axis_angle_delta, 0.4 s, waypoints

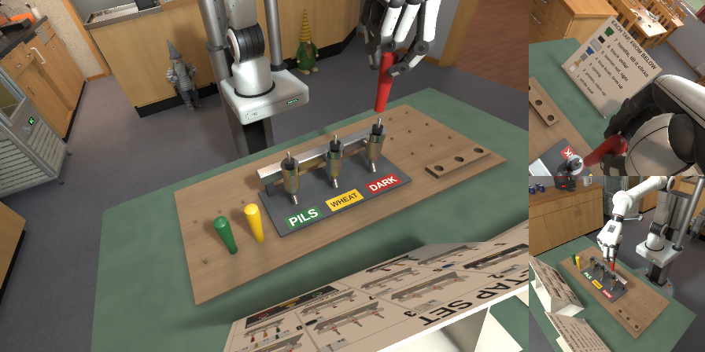R 648 99 306, 0 -1 -100, 94 35 0, 19, tips 21 46 176, 33 87 178, 8 85 177, -14 61 79, -31 59 72. Base. Camera 1019 -261 518, -69 16 -70, 36 92 -14

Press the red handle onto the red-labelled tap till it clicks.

position: -0.1 0.7 -1.2; rotation: 0.98 -0.05 0.20 0.6; gripper: 0.4; thumb: 0.5 3.3 -1.2; index: -0.3 -1.9 -0.7; middle: -0.1 -1.5 -0.7; ring: 0.0 0.0 0.0; little: 0.1 0.0 0.0
base: 0.0 0.0 0.0
